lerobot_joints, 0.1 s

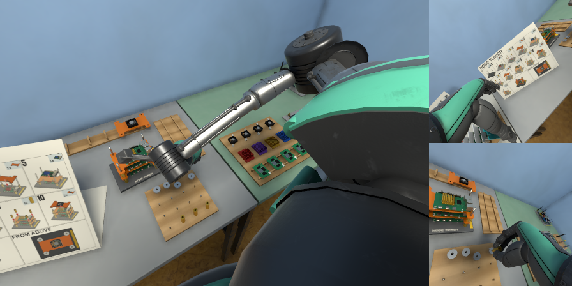R joints 83 59 -115 130 33 -96 133, 371 -252 102, 4 -5 -100, 63 -78 7, 3, tips 16 37 125, 24 55 125, 7 55 126, -10 42 58, -22 41 52. L joints 54 109 -50 122 110 -51 -14, 383 372 314, 0 0 -100, -88 48 0, 96, tips 15 12 123, 21 -106 124, 4 -106 125, -13 -107 122, -28 -104 102. Torso joints 338. Base. Head -46 46. Camera 74 -58 594, 45 -50 -74, -72 -70 3
{"right_j1.pos": 83.1, "right_j2.pos": 58.9, "right_j3.pos": -115.0, "right_j4.pos": 129.7, "right_j5.pos": 32.6, "right_j6.pos": -95.7, "right_j7.pos": 132.5, "right_grip.pos": 3, "right_thumb_x.pos": 15.6, "right_thumb_y.pos": 37.1, "right_thumb_z.pos": 124.8, "right_index_x.pos": 24.2, "right_index_y.pos": 54.6, "right_index_z.pos": 125.4, "right_middle_x.pos": 6.7, "right_middle_y.pos": 55.0, "right_middle_z.pos": 125.6, "right_ring_x.pos": -9.7, "right_ring_y.pos": 41.6, "right_ring_z.pos": 58.0, "right_little_x.pos": -21.8, "right_little_y.pos": 41.4, "right_little_z.pos": 52.1, "left_j1.pos": 53.9, "left_j2.pos": 108.8, "left_j3.pos": -49.6, "left_j4.pos": 122.3, "left_j5.pos": 110.1, "left_j6.pos": -50.6, "left_j7.pos": -14.2, "left_grip.pos": 100, "left_thumb_x.pos": 15.1, "left_thumb_y.pos": 12.0, "left_thumb_z.pos": 123.1, "left_index_x.pos": 21.1, "left_index_y.pos": -105.7, "left_index_z.pos": 124.2, "left_middle_x.pos": 4.0, "left_middle_y.pos": -106.2, "left_middle_z.pos": 125.3, "left_ring_x.pos": -12.5, "left_ring_y.pos": -106.9, "left_ring_z.pos": 121.5, "left_little_x.pos": -28.1, "left_little_y.pos": -104.4, "left_little_z.pos": 102.2, "t1.pos": 338.1, "forward.pos": 0.0, "left.pos": 0.0, "turn_left.pos": 0.0, "pan.pos": -45.8, "tilt.pos": 46.1}

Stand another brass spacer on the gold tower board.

{"right_j1.pos": 86.9, "right_j2.pos": 56.2, "right_j3.pos": -111.5, "right_j4.pos": 124.0, "right_j5.pos": 37.6, "right_j6.pos": -94.2, "right_j7.pos": 126.4, "right_grip.pos": 0, "right_thumb_x.pos": 15.8, "right_thumb_y.pos": 45.4, "right_thumb_z.pos": 122.1, "right_index_x.pos": 23.0, "right_index_y.pos": 50.1, "right_index_z.pos": 123.8, "right_middle_x.pos": 6.0, "right_middle_y.pos": 51.2, "right_middle_z.pos": 123.7, "right_ring_x.pos": -9.9, "right_ring_y.pos": 41.0, "right_ring_z.pos": 58.2, "right_little_x.pos": -21.5, "right_little_y.pos": 41.5, "right_little_z.pos": 51.9, "left_j1.pos": 54.0, "left_j2.pos": 108.9, "left_j3.pos": -49.6, "left_j4.pos": 122.4, "left_j5.pos": 110.2, "left_j6.pos": -50.6, "left_j7.pos": -14.2, "left_grip.pos": 100, "left_thumb_x.pos": 15.1, "left_thumb_y.pos": 12.0, "left_thumb_z.pos": 123.1, "left_index_x.pos": 21.1, "left_index_y.pos": -105.7, "left_index_z.pos": 124.2, "left_middle_x.pos": 4.0, "left_middle_y.pos": -106.2, "left_middle_z.pos": 125.3, "left_ring_x.pos": -12.5, "left_ring_y.pos": -106.9, "left_ring_z.pos": 121.5, "left_little_x.pos": -28.1, "left_little_y.pos": -104.4, "left_little_z.pos": 102.2, "t1.pos": 337.7, "forward.pos": 0.0, "left.pos": 0.0, "turn_left.pos": 0.0, "pan.pos": -45.8, "tilt.pos": 46.1}
